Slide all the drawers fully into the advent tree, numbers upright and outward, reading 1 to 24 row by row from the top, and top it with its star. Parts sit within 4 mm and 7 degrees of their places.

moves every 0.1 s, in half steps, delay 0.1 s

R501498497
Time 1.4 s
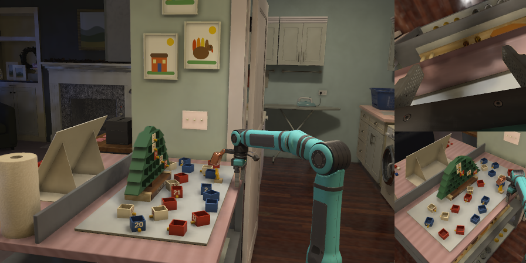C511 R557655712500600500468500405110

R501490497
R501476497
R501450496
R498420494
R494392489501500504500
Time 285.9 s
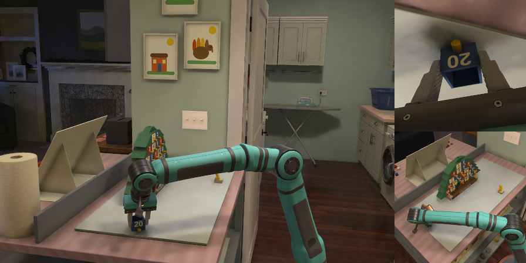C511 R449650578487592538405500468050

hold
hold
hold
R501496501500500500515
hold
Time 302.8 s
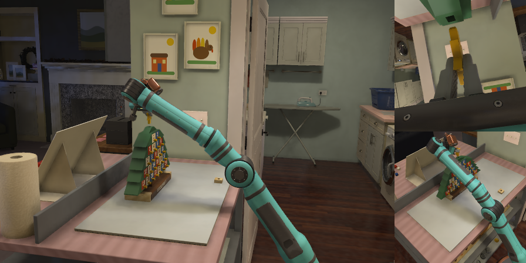C511 R446566695518554582402500521010

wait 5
R504498502
hold
hold
R506504502
R508510502
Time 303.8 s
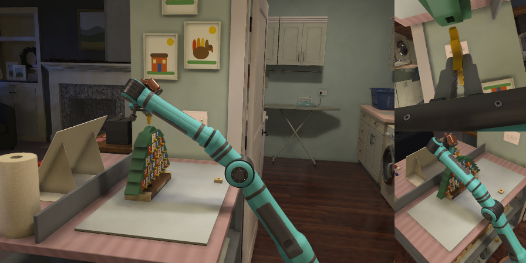C511 R446566695518554582402501521010

R508514502
R508514500
R506516500498498502500
R504516500
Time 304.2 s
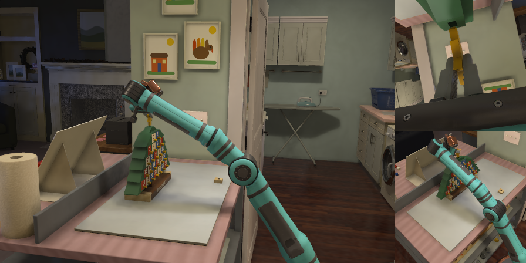C511 R447569695518554582402501521010

hold
R504504502
hold
hold
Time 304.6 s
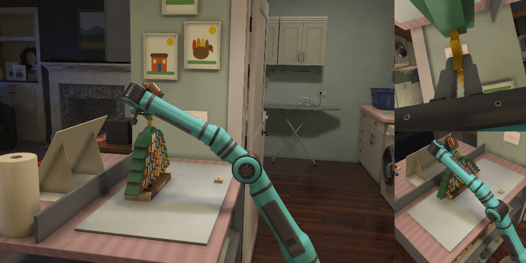C511 R447571695517554582402500520010

hold
R504504502
R504512502
R504518502
R504520502
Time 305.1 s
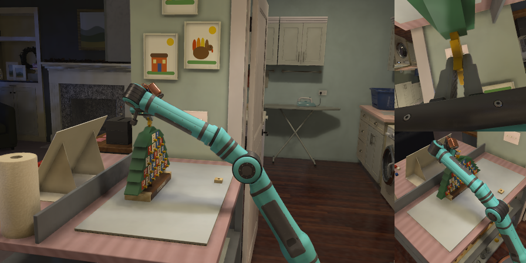C511 R447572695517554582402500520010

R504516504
R504510504
hold
hold
